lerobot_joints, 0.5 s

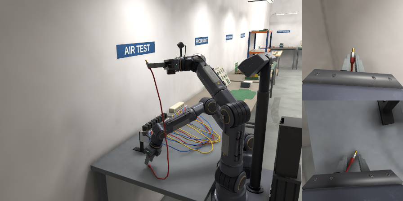R joints -50 58 -7 66 -29 59 64, 527 154 39, 38 -4 -93, -11 -99 0, 33. L joints -108 9 -67 66 -90 77 48, 430 258 609, 78 62 1, 62 -77 -12, 13. Torso joints 434. Base. Camera -114 1181 746, 49 -83 -27, -86 -50 -4
{"right_j1.pos": -49.6, "right_j2.pos": 58.0, "right_j3.pos": -7.4, "right_j4.pos": 65.8, "right_j5.pos": -29.4, "right_j6.pos": 59.4, "right_j7.pos": 63.8, "right_grip.pos": 30, "left_j1.pos": -107.8, "left_j2.pos": 8.7, "left_j3.pos": -67.0, "left_j4.pos": 65.6, "left_j5.pos": -90.4, "left_j6.pos": 77.2, "left_j7.pos": 48.3, "left_grip.pos": 12, "t1.pos": 433.6, "forward.pos": 0.0, "left.pos": 0.0, "turn_left.pos": 0.0}

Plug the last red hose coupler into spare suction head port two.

{"right_j1.pos": -50.9, "right_j2.pos": 58.8, "right_j3.pos": -9.3, "right_j4.pos": 70.4, "right_j5.pos": -32.0, "right_j6.pos": 53.0, "right_j7.pos": 67.0, "right_grip.pos": 30, "left_j1.pos": -107.8, "left_j2.pos": 8.7, "left_j3.pos": -67.0, "left_j4.pos": 65.6, "left_j5.pos": -90.4, "left_j6.pos": 77.2, "left_j7.pos": 48.3, "left_grip.pos": 0, "t1.pos": 433.7, "forward.pos": -0.1, "left.pos": 0.0, "turn_left.pos": 0.0}
